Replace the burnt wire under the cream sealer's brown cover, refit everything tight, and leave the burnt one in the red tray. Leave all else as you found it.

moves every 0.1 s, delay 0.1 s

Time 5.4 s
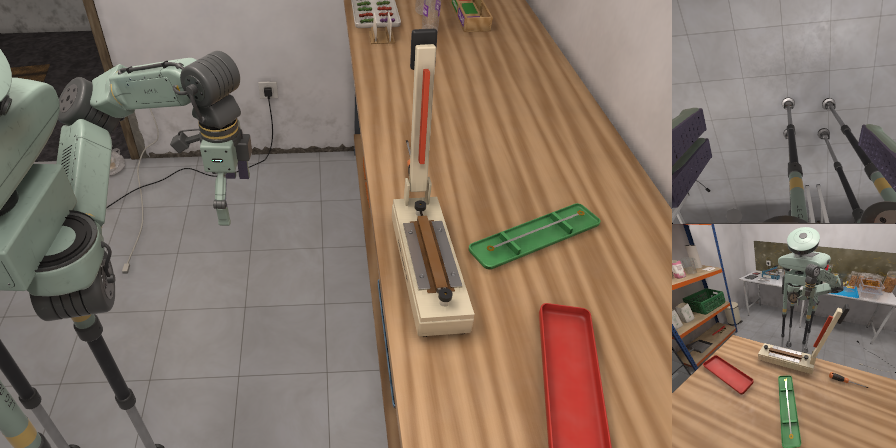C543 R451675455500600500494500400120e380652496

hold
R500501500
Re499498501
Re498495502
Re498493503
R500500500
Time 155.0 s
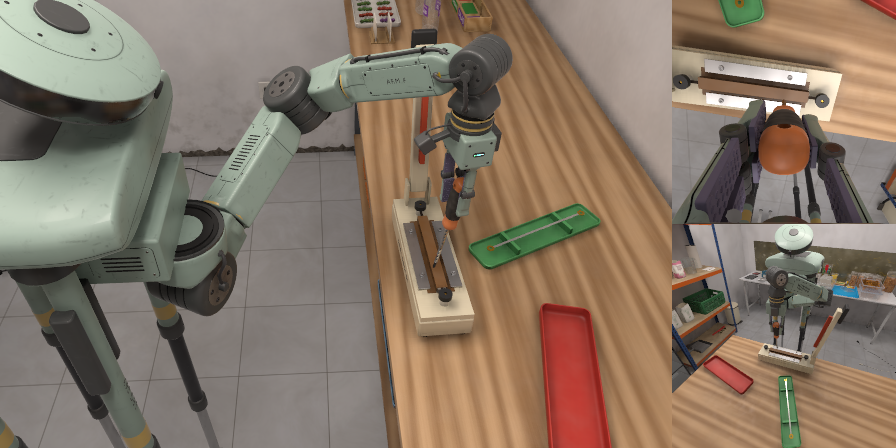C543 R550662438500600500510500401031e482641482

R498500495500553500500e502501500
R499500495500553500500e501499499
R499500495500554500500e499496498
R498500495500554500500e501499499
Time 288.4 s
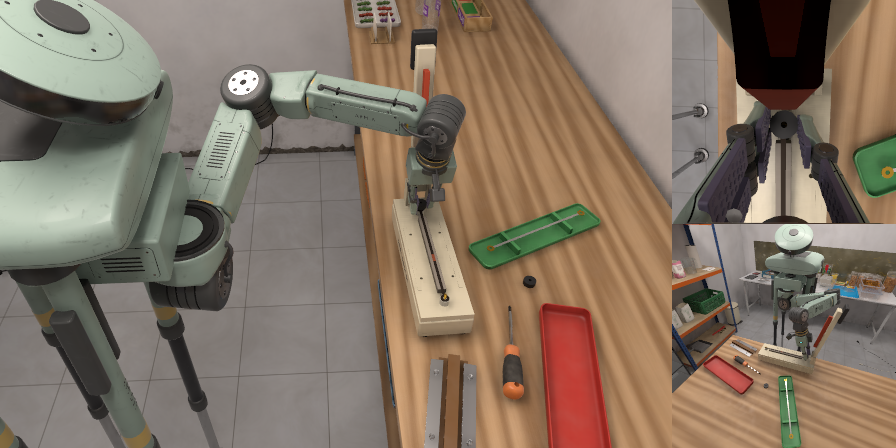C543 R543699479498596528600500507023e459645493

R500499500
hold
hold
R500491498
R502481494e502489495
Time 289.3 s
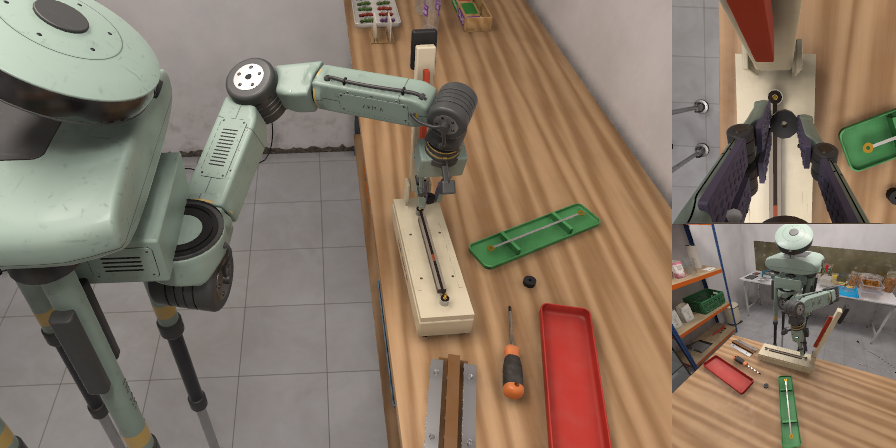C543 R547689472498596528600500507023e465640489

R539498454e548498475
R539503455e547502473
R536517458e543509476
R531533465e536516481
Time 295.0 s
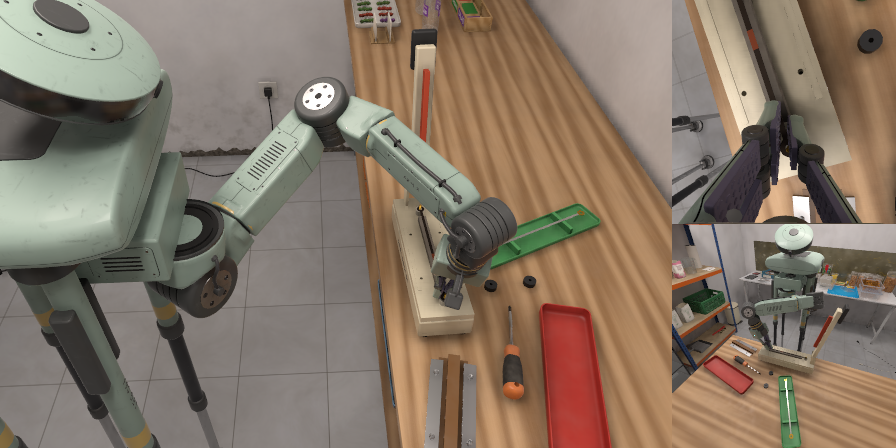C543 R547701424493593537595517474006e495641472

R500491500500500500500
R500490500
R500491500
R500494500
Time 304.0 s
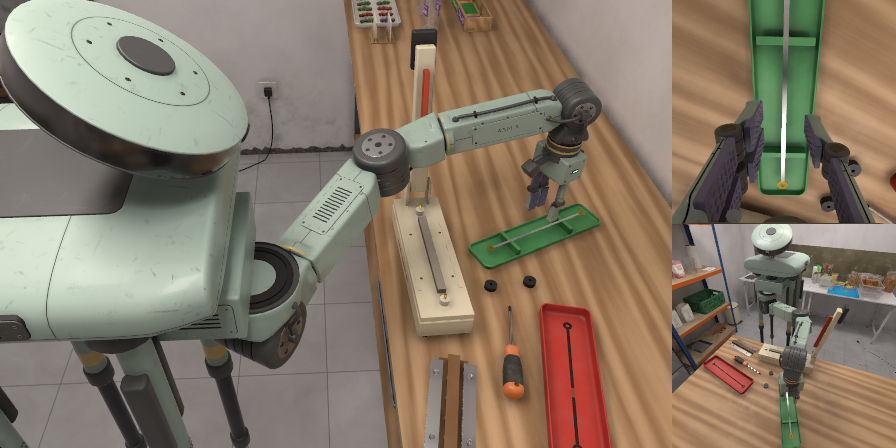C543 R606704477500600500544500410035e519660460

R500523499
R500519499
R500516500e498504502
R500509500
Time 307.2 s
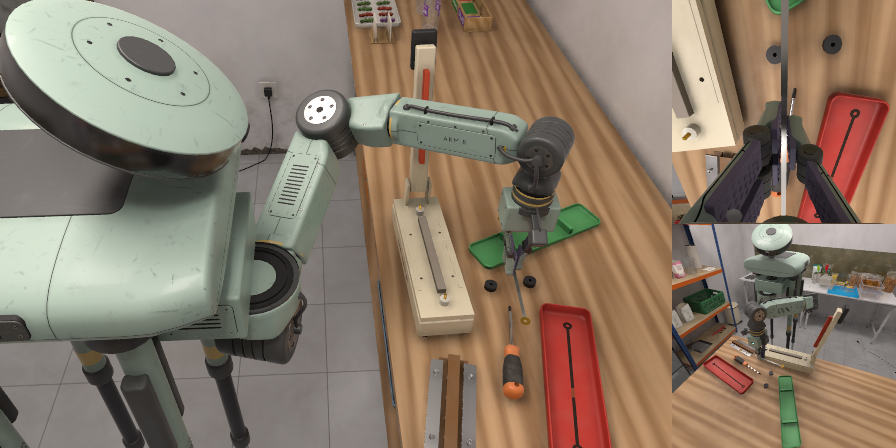C543 R576689426501600501600500498004e496643466

R494498489499493500500
hold
R500500500
hold
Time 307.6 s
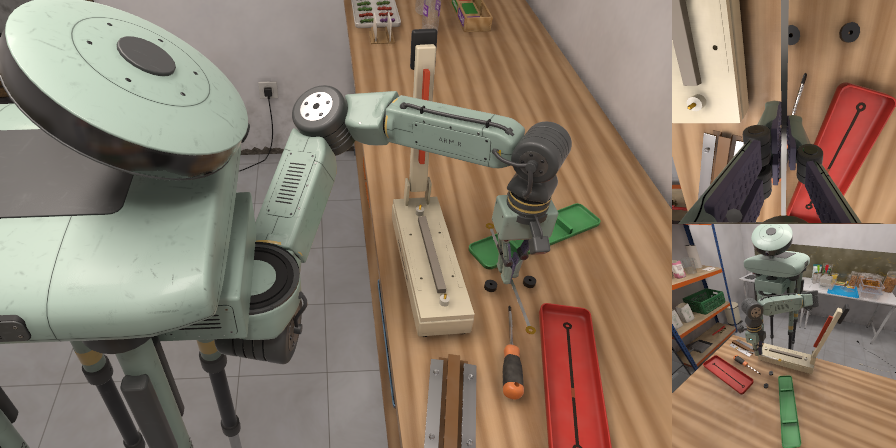C543 R573689422500600500600500507004e495641465

B499501500
B494505500
B486513500
B477522500
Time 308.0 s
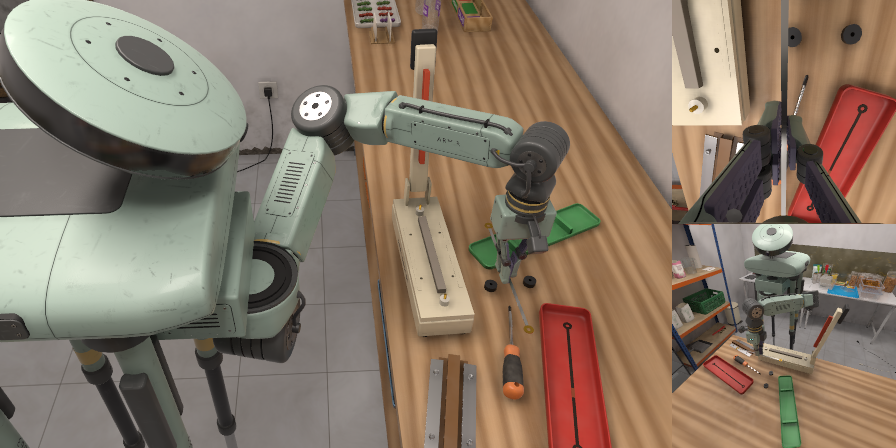C543 R572689423500600500600500506004e494641466

B470530501
B465534501
B464535501
B465533500
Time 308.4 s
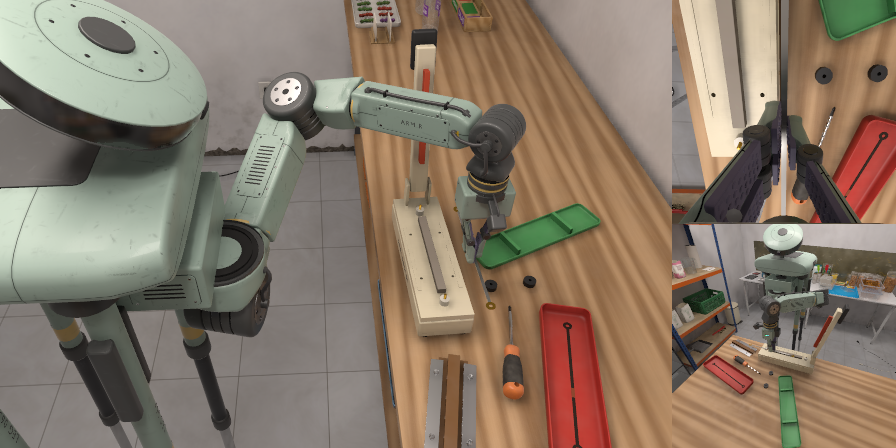C543 R556689438500600500600500507004e477641481

B469529500
B477522501
B486514501
B495505500
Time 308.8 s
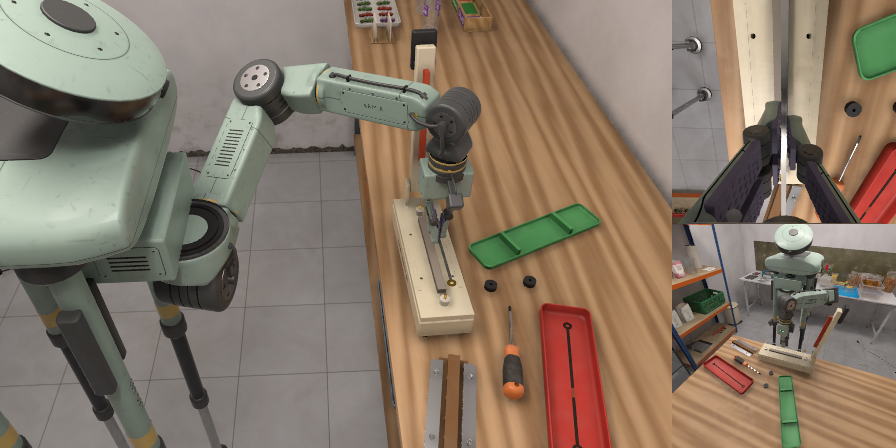C543 R544689449500600500600500507004e466641491

hold
hold
hold
hold
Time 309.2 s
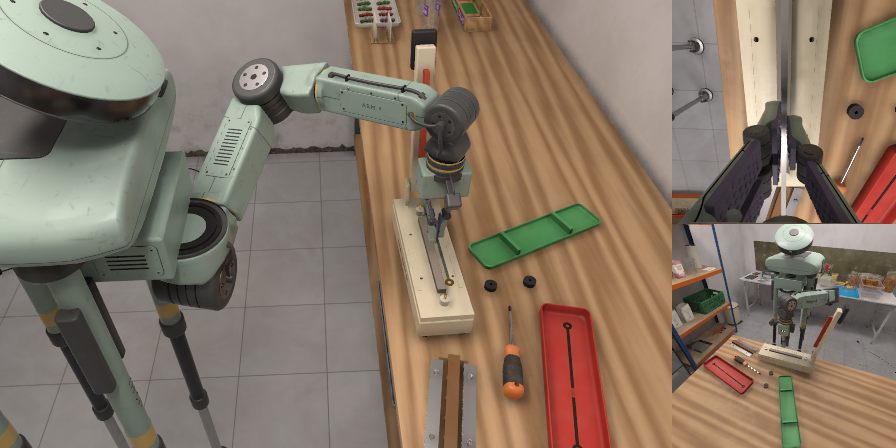C543 R545689448500600500600500507004e466641491

hold
R500502500
R500509500
R500516500
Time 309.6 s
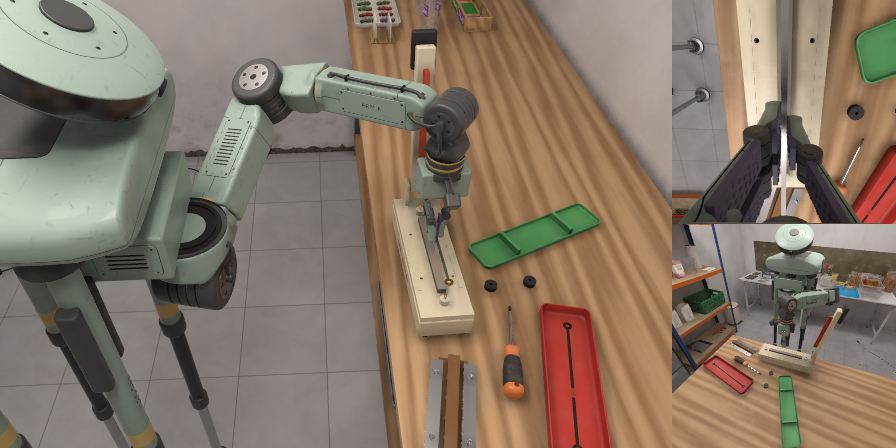C543 R545690448500600500600500507004e466641491

R500519500
R500518500
R500511500
hold
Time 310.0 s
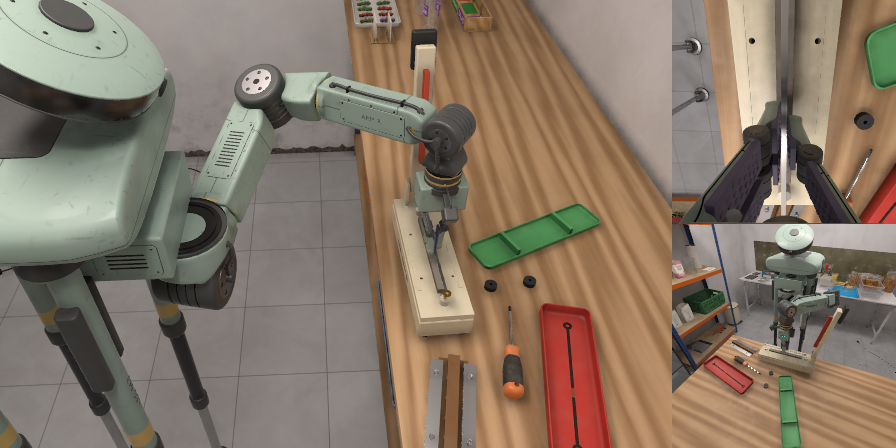C543 R545697448500600500600500507004e466645492

hold
R500500500
R500501501
R500502505
R500503508500499500500
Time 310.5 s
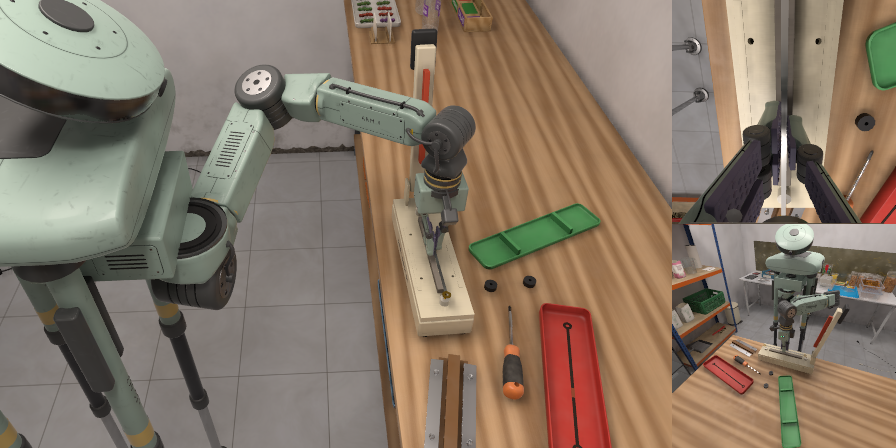C543 R545698449500600500600500507004e466645493

R500503506
R500502502
R500502500
R500503499
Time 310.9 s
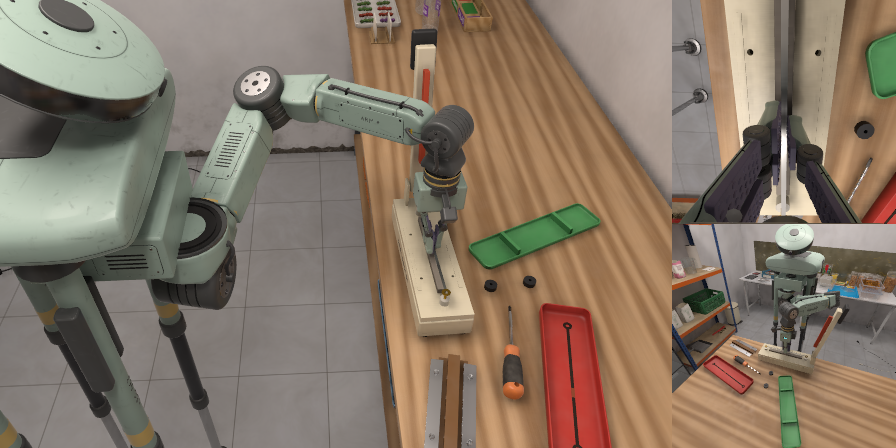C543 R545699451500600500600500508004e465646493

R500503499
R500503500
R500504500
R500504500
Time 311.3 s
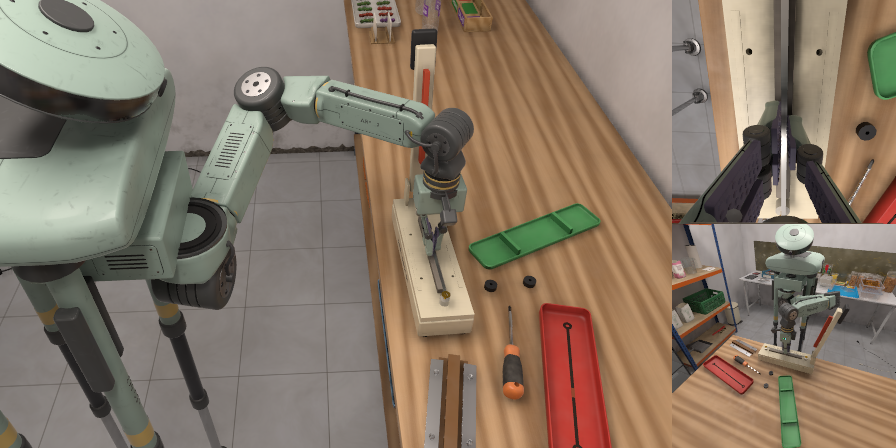C543 R545700451500600500600500508004e465647494

R500503500
R500502500e499499500
Re499497499
hold
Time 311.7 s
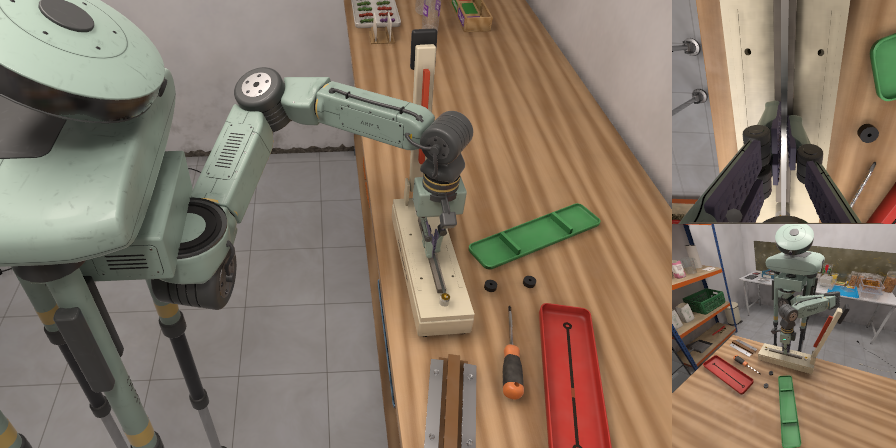C543 R545702450500600500600500508004e465647494

hold
R500500500500500500510
R500500500500500500508
hold
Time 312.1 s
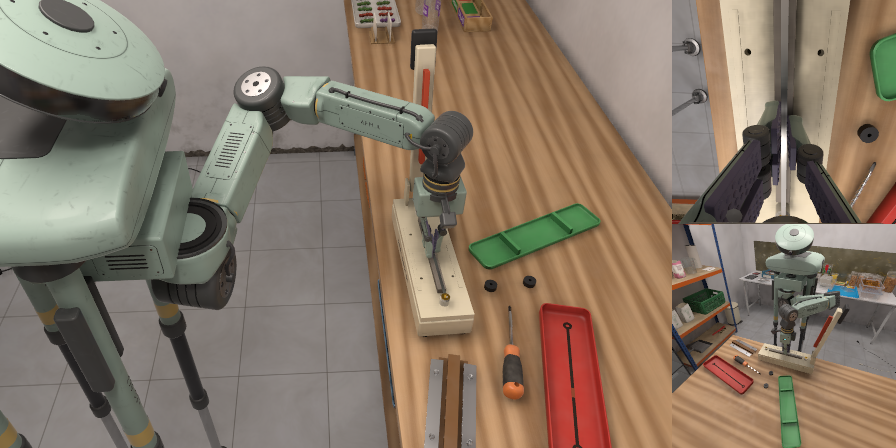C543 R545702451500600500600500508007e465647494

hold
R500498500
R500488500
R504477499501500500530
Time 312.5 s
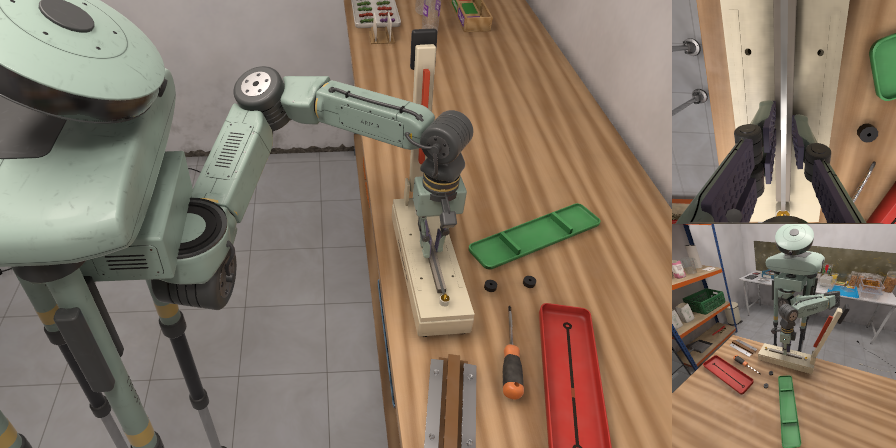C543 R545699451500600500600500508014e465646493

R521472493505500501500e527489486
R540475486511500501500e551491476
R551489481514500501500e561490465
R554503481515500501500e559491459
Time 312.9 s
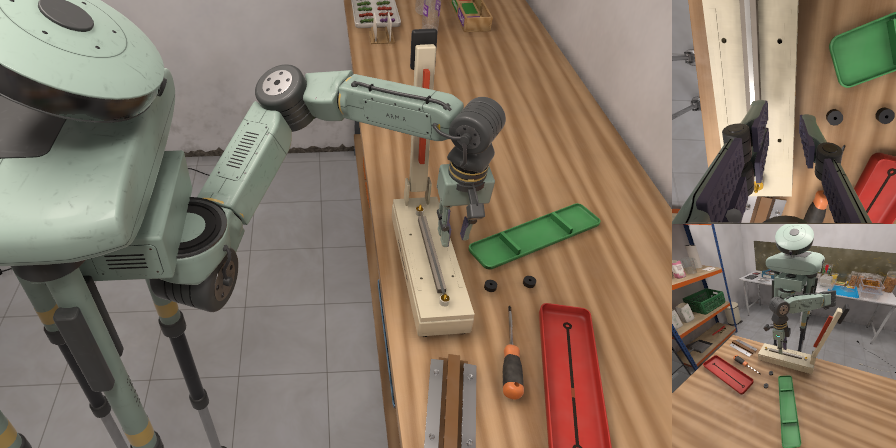C543 R556690446499599510600500507032e477643487

R546522484513500501500e551502464
R533538488509500500500e535513478
R517538495505500499500e519515491
R506530498e507512500
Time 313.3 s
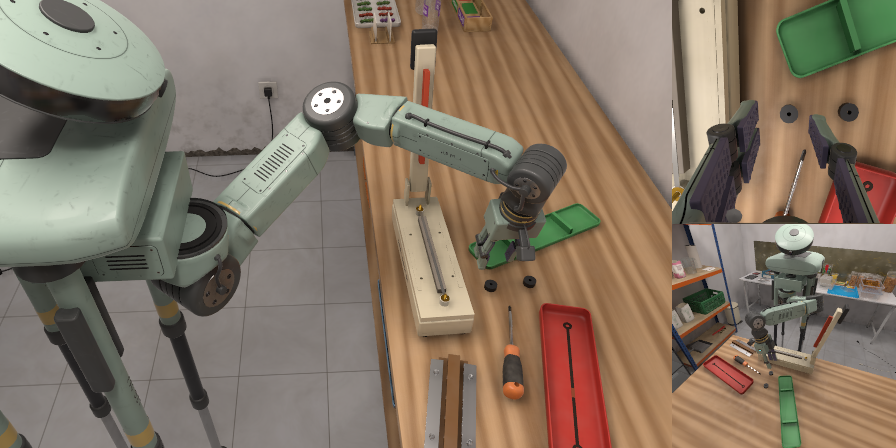C543 R574701440497596526600501508044e498644473

R501516500
hold
R499501500
hold
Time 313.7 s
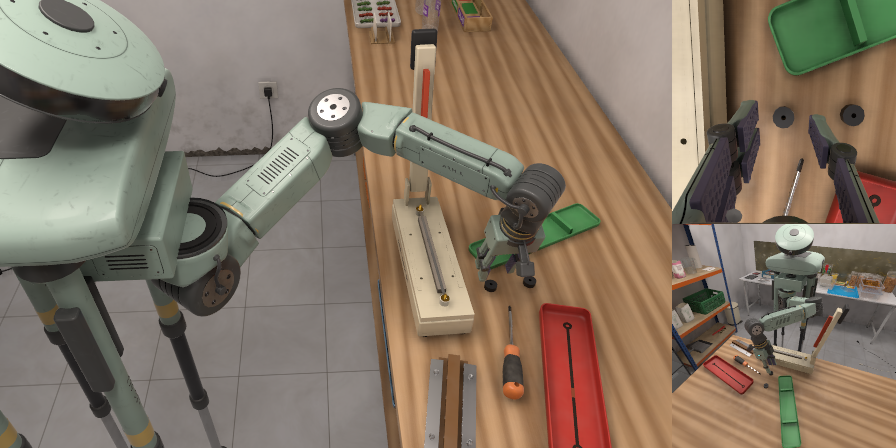C543 R574707440498596527600500508044e500647473

R500502500500500500490
R500509500
R500517499
R500519499
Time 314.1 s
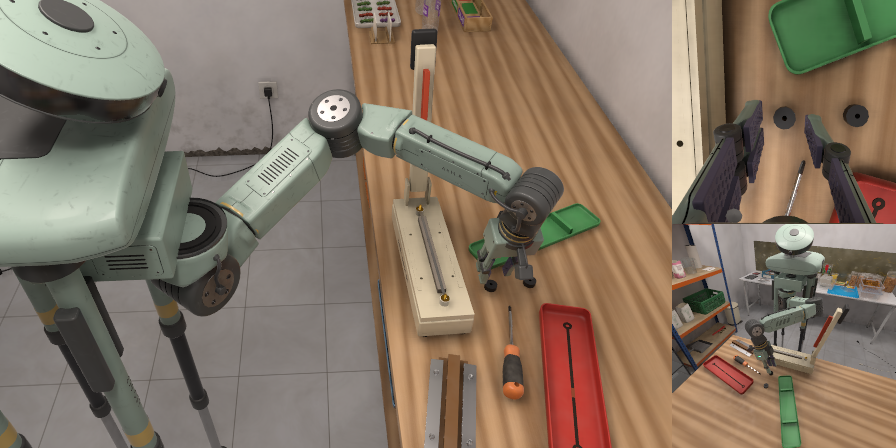C543 R574709440498596527600500508034e500648473

R500518499
R500516499
R500513500
R500507500
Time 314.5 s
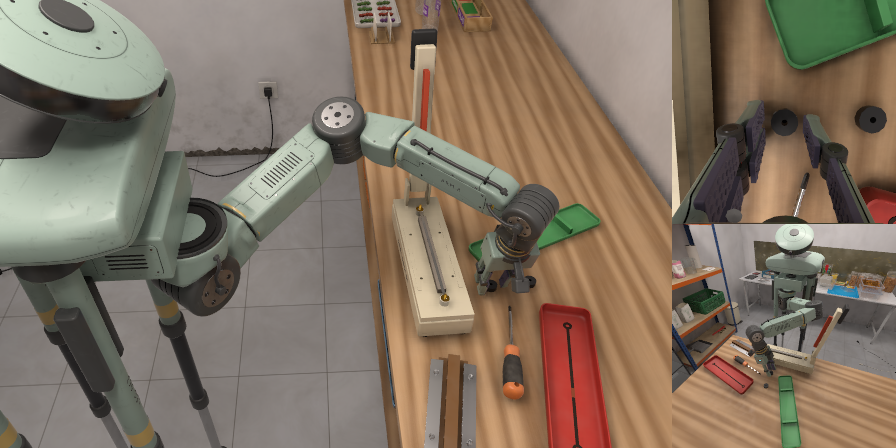C543 R574717440498596527600500508034e501652474

R500502500
R500501500500500500481
hold
hold
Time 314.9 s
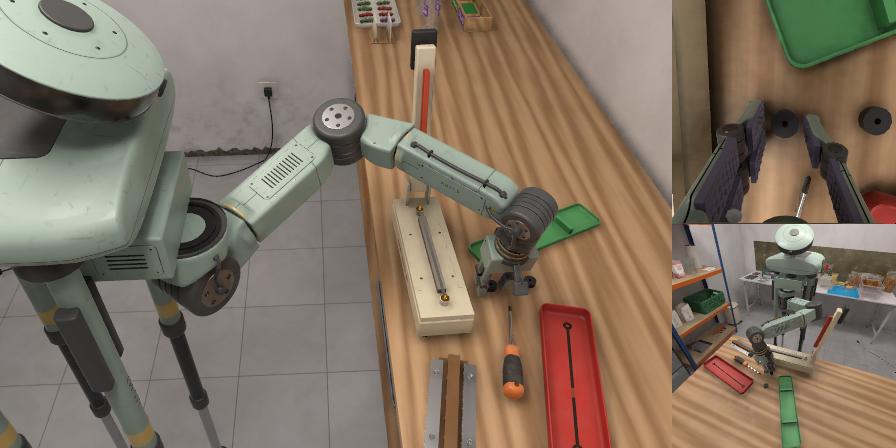C543 R574718440498596527600500508033e501653474

hold
hold
hold
hold
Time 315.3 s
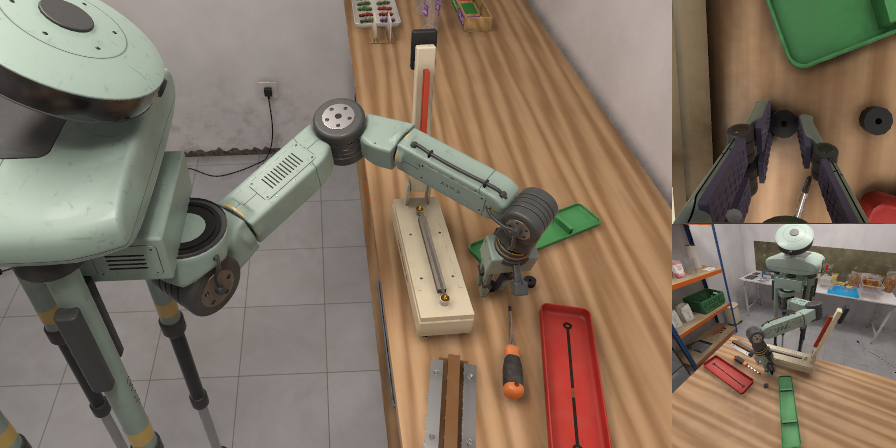C543 R574718440497596527600500508023e501653474

R501501500500500500490
hold
hold
hold
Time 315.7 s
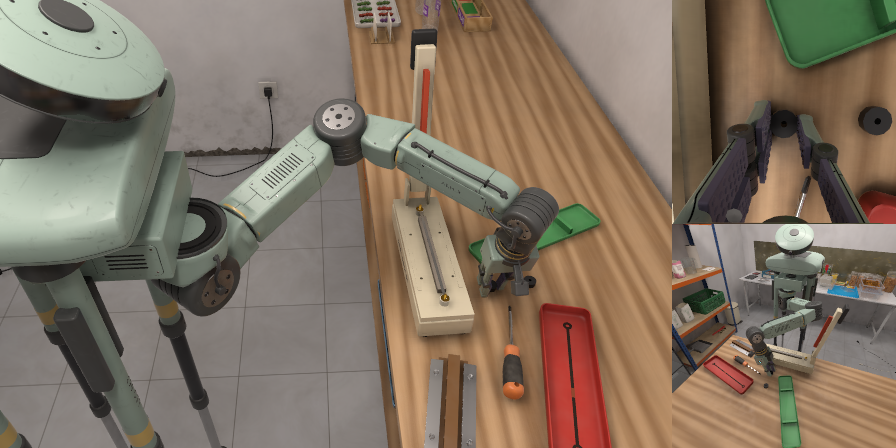C543 R574718440497596527600500508022e502653474

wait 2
R500489500e497491499
R500474501
R497457503500499500500
R493449507500497500500e489476498
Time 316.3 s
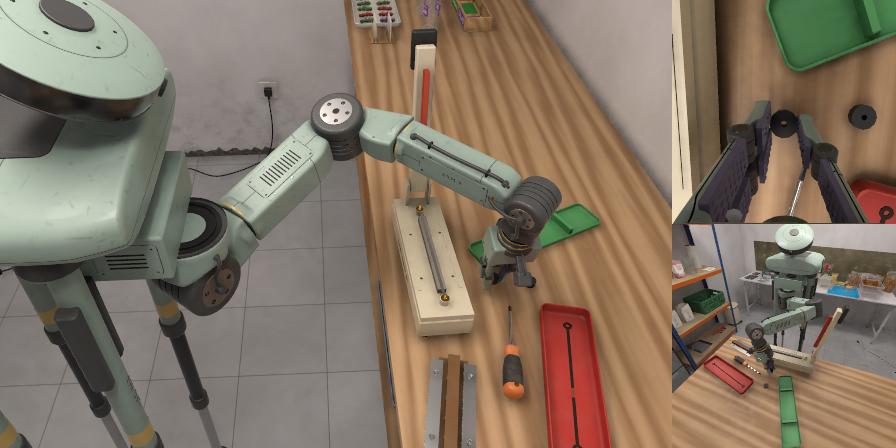C543 R574710440498596527600500508022e501650474

R486446517500493500500e481473502
R478454527500489500500e475477508
R470468538500484500500e467483516
R465484544500482501500e463490520
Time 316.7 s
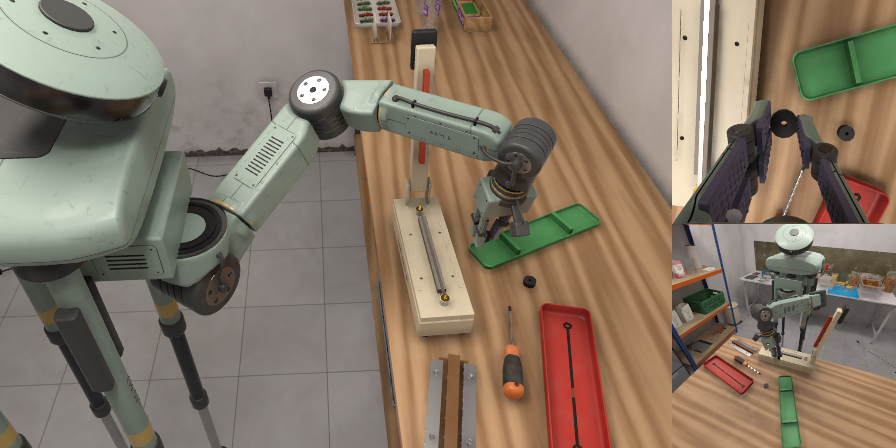C543 R567689449495596526598499520022e493639475

R461495548500480501500e460495522
R461503547500480501500e460498520
R463509545500481501500e463501518
R468513541501483501500e468503515
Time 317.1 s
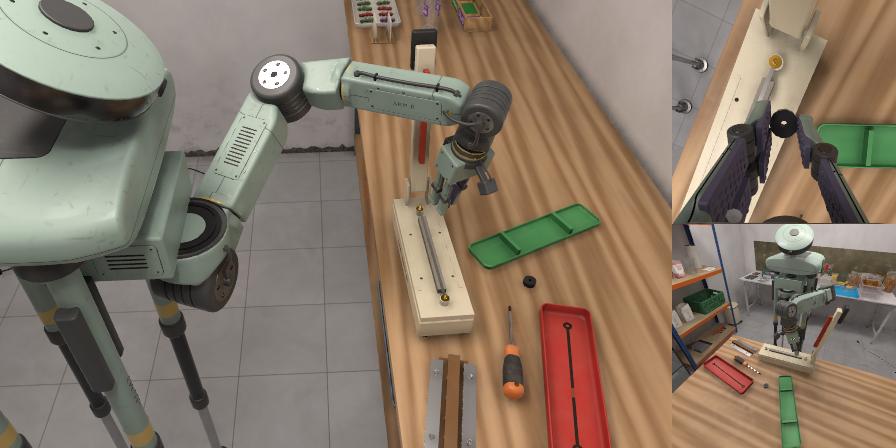C543 R550688469487596523588500548022e475636484

R480519528501490501500e481506511
R493522513
R500514504
R501505501500500500500
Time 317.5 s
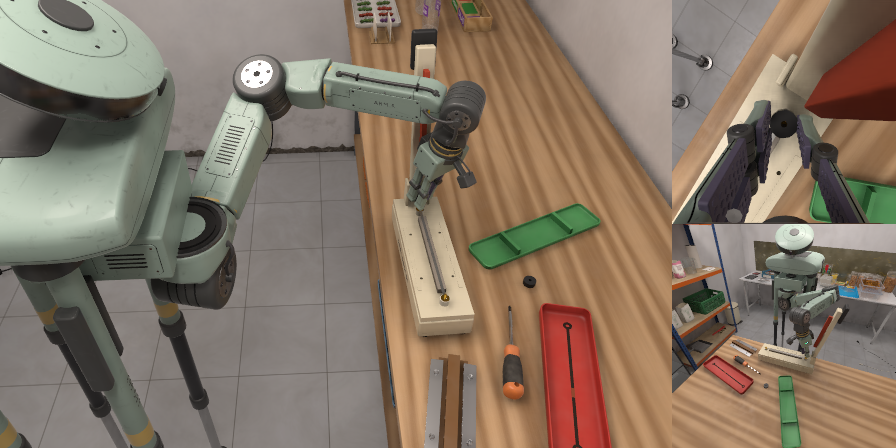C543 R543696480483596522581500559022e466639490

hold
hold
R500501499
R500502499
R500503499
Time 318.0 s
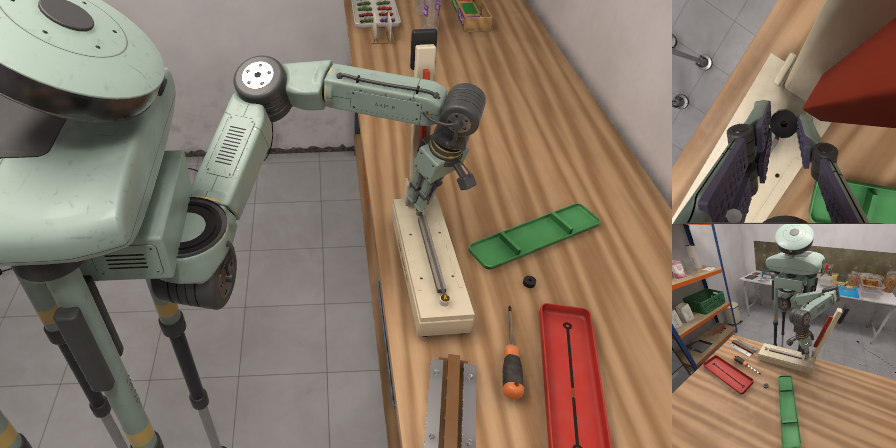C543 R543696480484596522581500559022e466640490

R500503500
R500503500
R500503500
R500504500
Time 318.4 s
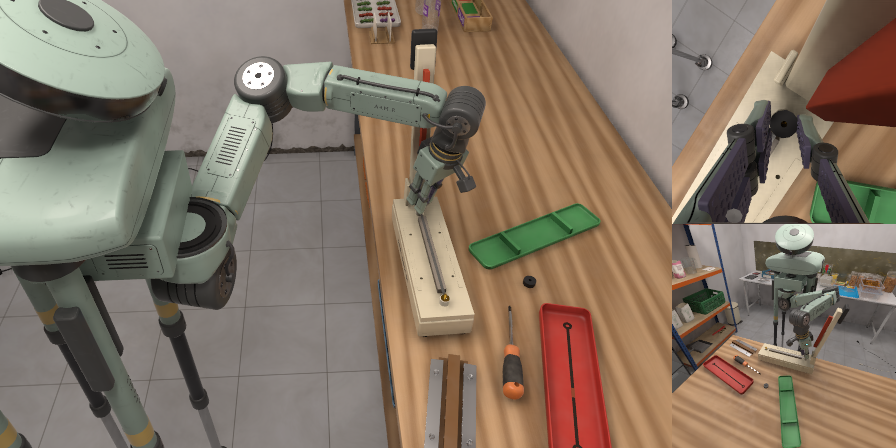C543 R543697479484596522581500559022e466640490

R500504500
R500503500
R500502500500502500500
R500501499500511500500
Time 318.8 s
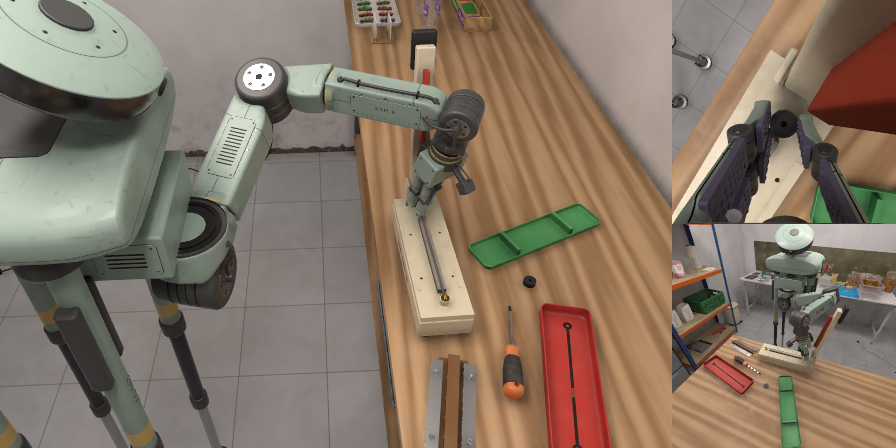C543 R543699480484596522581500559022e466641491

R499500499500521500500
R499500499500526500500e488502504
R499501499500527500500
R499501499500527500500
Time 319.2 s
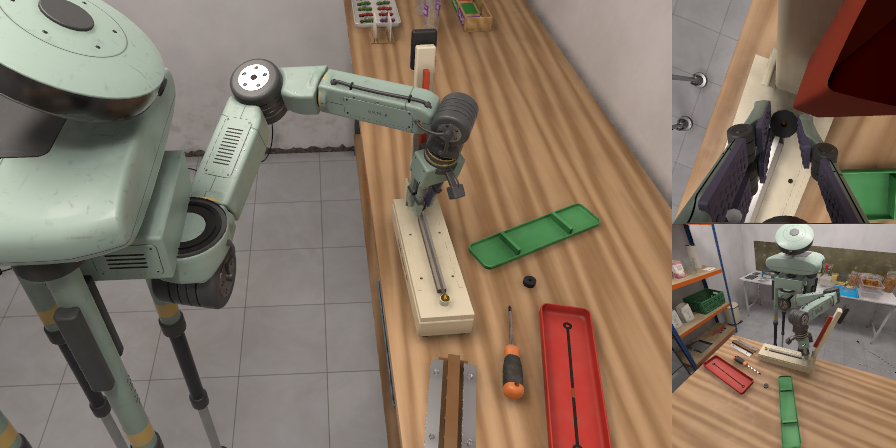C543 R543699479491596527595500530022e462642493

R499500499500524500500e487504505
R500500499500515500500
hold
R500500499499501500500
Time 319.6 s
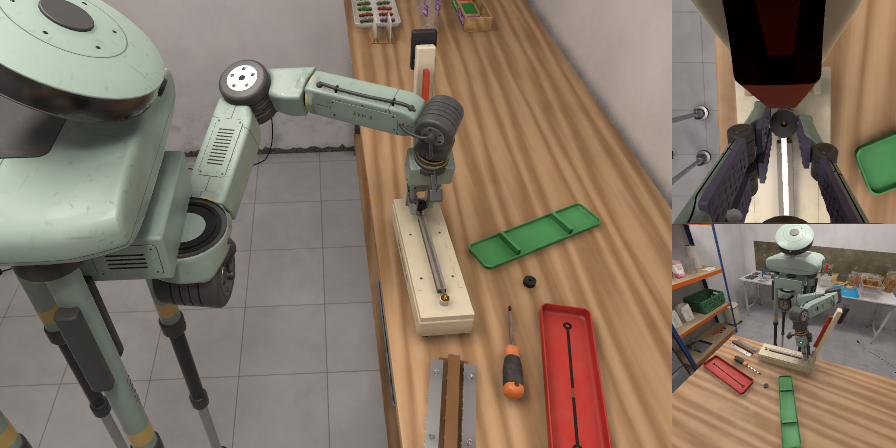C543 R542699479499596528600500503022e458644494

hold
hold
R501500499500500500512
hold
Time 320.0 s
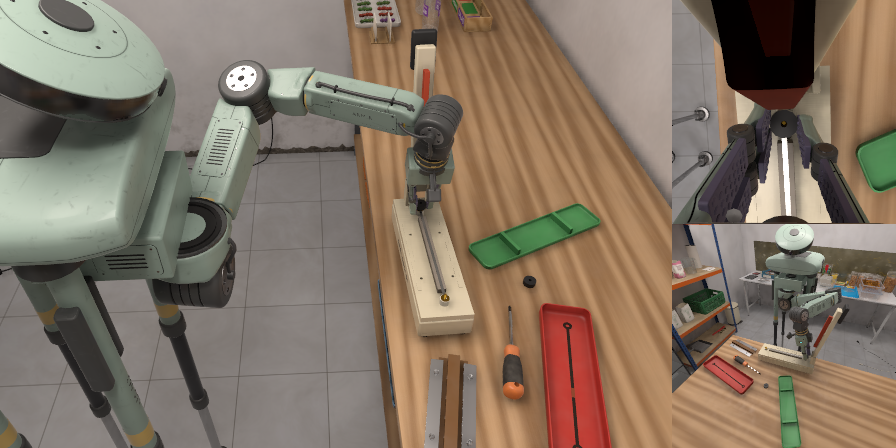C543 R542699479499596528600500502022e458644494

R500500500
hold
R500499500
R501490497
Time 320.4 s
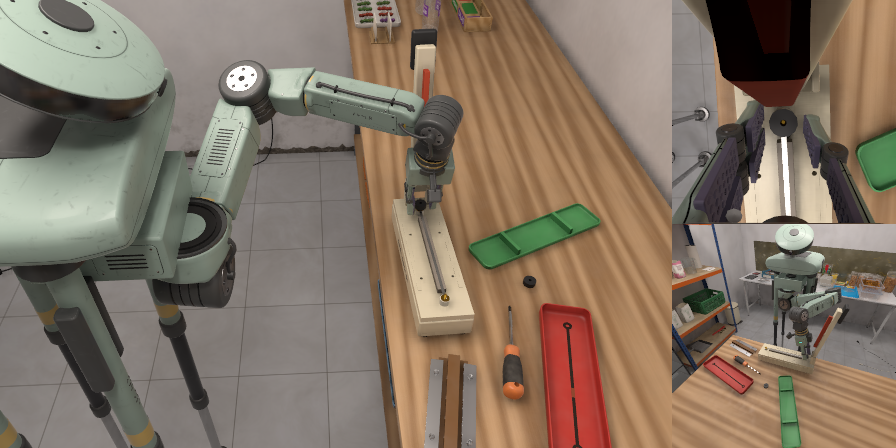C543 R542699479499596528600500502035e458644494

R504480493499502500510
R516476484497513503500e517491492
R530479476495524507500e534495488
R542490471494533508500e546505487
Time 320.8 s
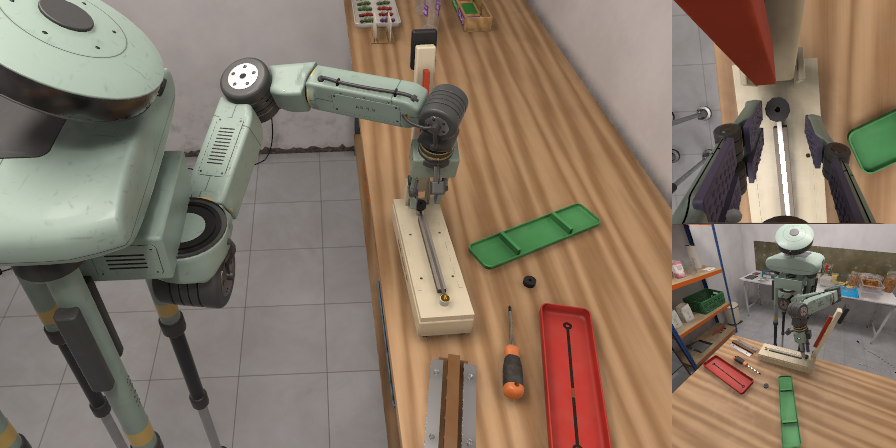C543 R545692476500597526600502494040e461641492

R547504469493538508500e549515487
R547515469493539507500e548521486
R545521470493538505500e544522485
R545524471493538504500e543523482
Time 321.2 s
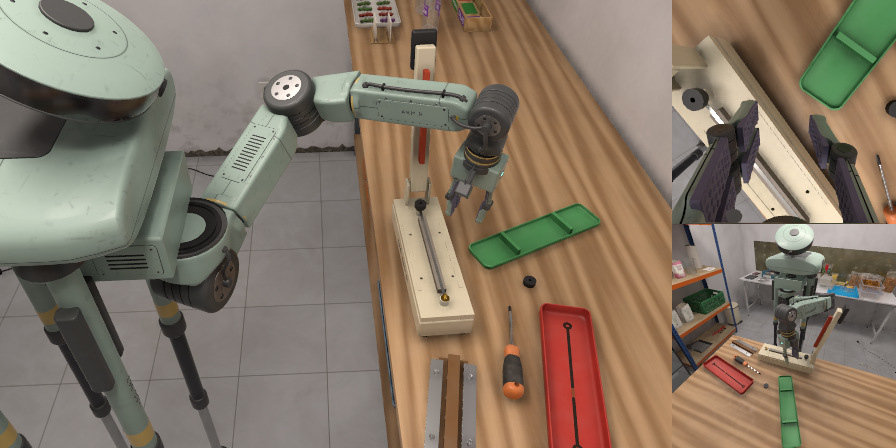C543 R565692462499599516581510442044e483646486

R546524470493538503500e540523479
R544524471493537501500e538522477
R541521474494534500500
R532517479496527500500
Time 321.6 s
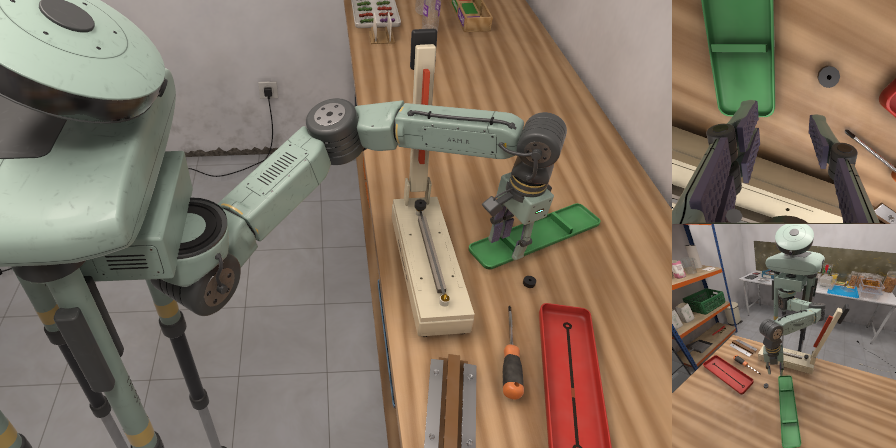C543 R584702449499600505537505407045e501656476

R521512486497518499500
R511506494498510499500
R504502498
hold
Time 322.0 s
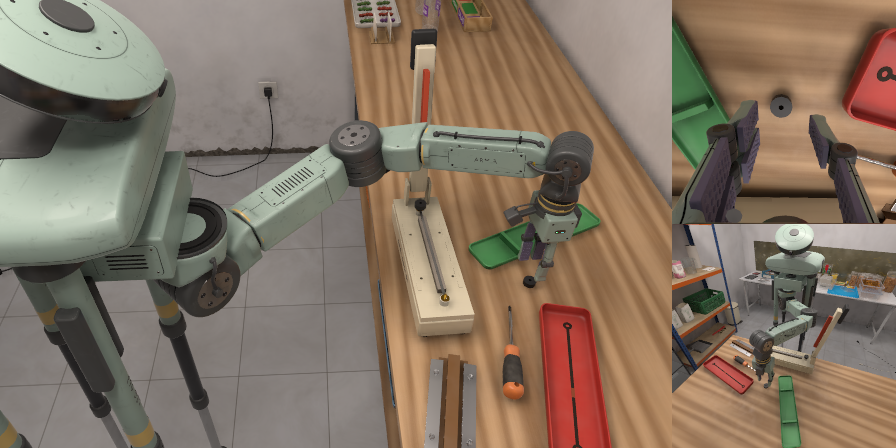C543 R594707442499600500507500400045e509661469

hold
R499508502500500499490
R499517503
R499520503
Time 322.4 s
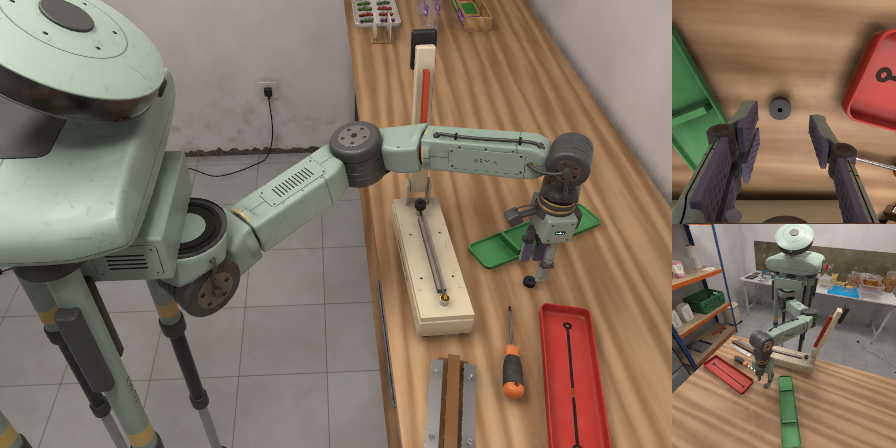C543 R594708442500600500507500400044e509662469

R499517501e499504503
R499515500e498504503
R500513501
R500508501
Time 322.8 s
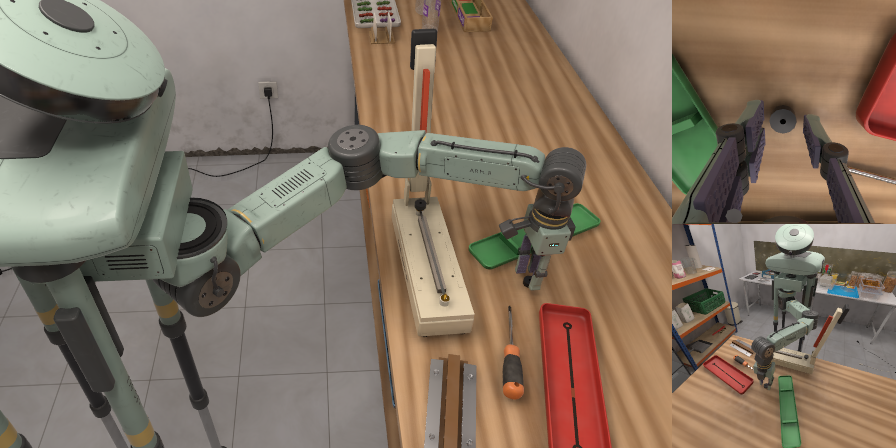C543 R594716443500600500507500400034e508665471

R500502500
hold
R500500500500500500481
hold
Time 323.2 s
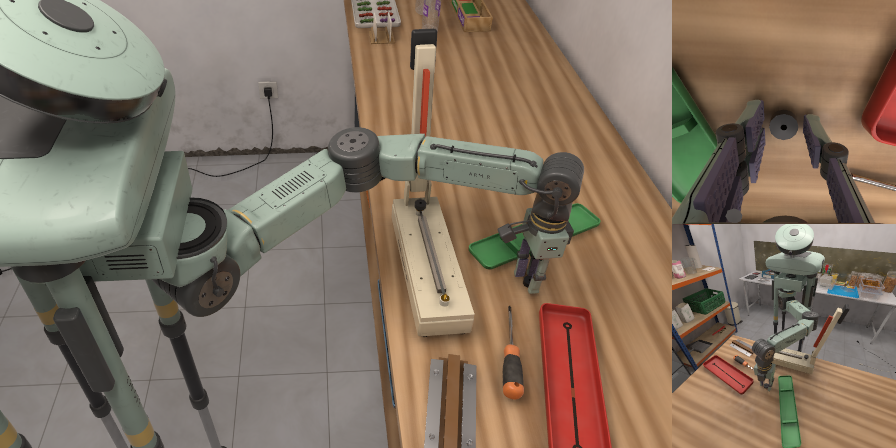C543 R594718443500600500507500400034e508667472

hold
hold
hold
hold
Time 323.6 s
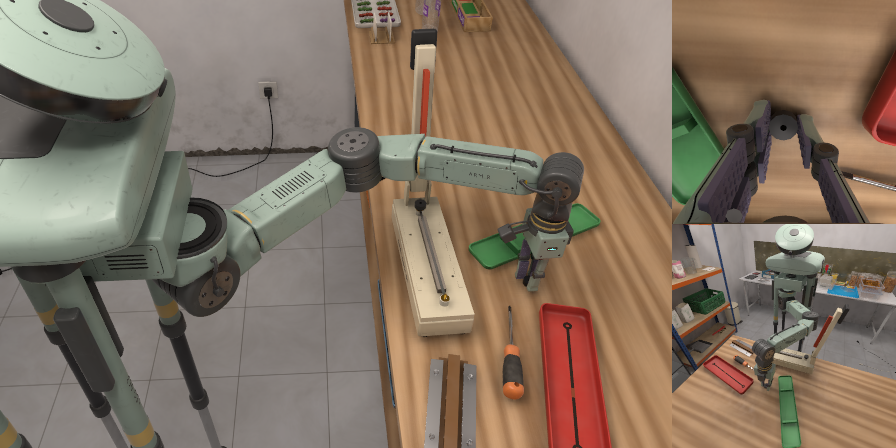C543 R594718443500600500507500400023e508667472

hold
R500500500500500500490
hold
hold
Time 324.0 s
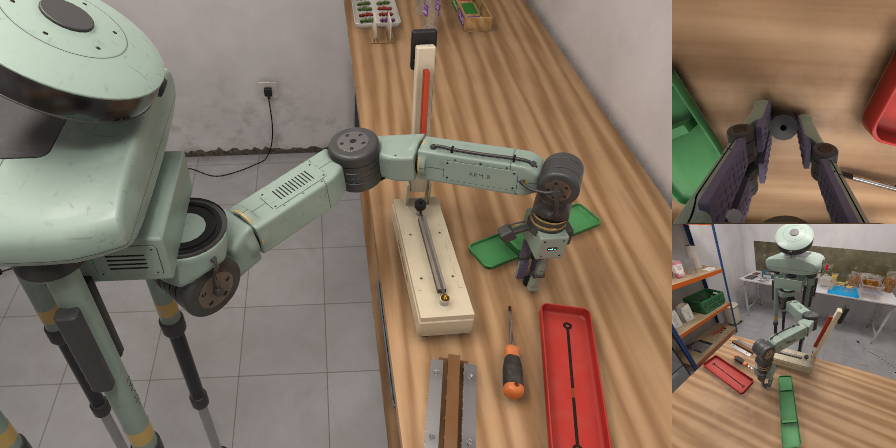C543 R594718443500600500507500400022e508667472

hold
hold
R500488500
R499474499
R494459497
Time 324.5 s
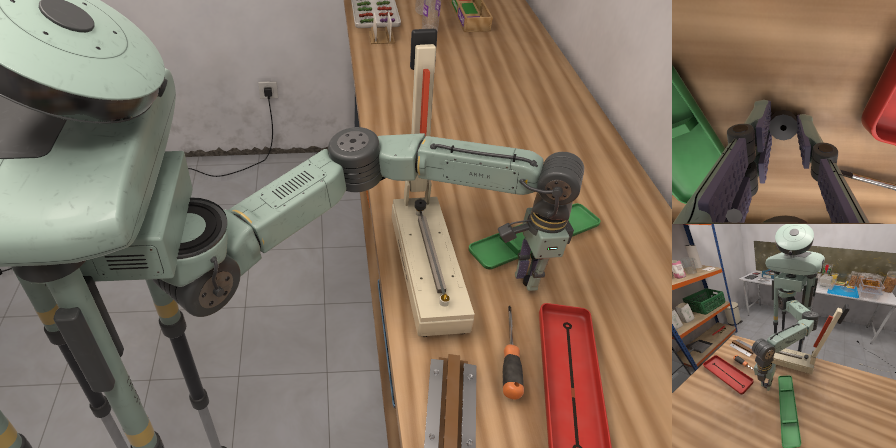C543 R594717443500600500507500400022e508666471

R486453493e495473499
R472460486
R457469479
R449476476e475486519
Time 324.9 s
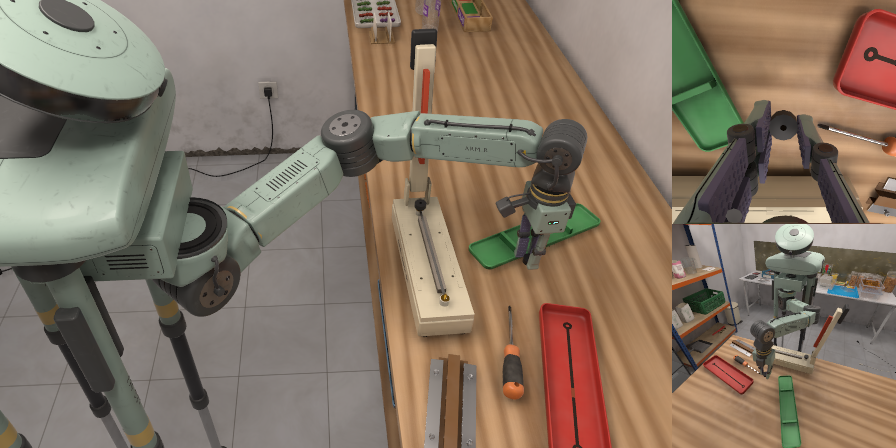C543 R587699440501600500507500400022e504656473

R448479474e475485516
R448481474e477487513
R448486474e479491512
R449499475e481496512
